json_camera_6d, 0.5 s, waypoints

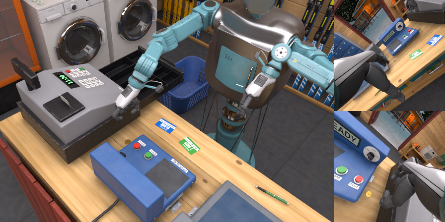R -156 23 1200, -3 70 71, -80 41 -44, 23, tips 16 20 106, 17 74 107, 6 44 74. L 313 -21 1167, -4 71 71, 69 -49 53, 96, tips 15 12 123, 21 -106 124, 4 -106 125. Camera 1021, 4 -71 -70
{"right": {"position": [-0.156, 0.023, 1.200], "rotation": [0.595, 0.587, -0.549, -0.803, 0.406, -0.437], "gripper": 0.023, "thumb": [0.016, 0.020, 0.106], "index": [0.017, 0.074, 0.107], "middle": [0.006, 0.044, 0.074]}, "left": {"position": [0.313, -0.021, 1.167], "rotation": [-0.721, -0.508, 0.472, 0.692, -0.491, 0.529], "gripper": 0.096, "thumb": [0.015, 0.012, 0.123], "index": [0.021, -0.106, 0.124], "middle": [0.004, -0.106, 0.125]}}

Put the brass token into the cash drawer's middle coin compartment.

{"right": {"position": [-0.166, 0.138, 1.312], "rotation": [0.591, 0.584, -0.556, -0.805, 0.382, -0.454], "gripper": 0.024, "thumb": [0.016, 0.020, 0.106], "index": [0.017, 0.074, 0.107], "middle": [0.006, 0.044, 0.074]}, "left": {"position": [0.312, -0.021, 1.167], "rotation": [-0.721, -0.508, 0.471, 0.692, -0.492, 0.529], "gripper": 0.096, "thumb": [0.015, 0.012, 0.123], "index": [0.021, -0.106, 0.124], "middle": [0.004, -0.106, 0.125]}}
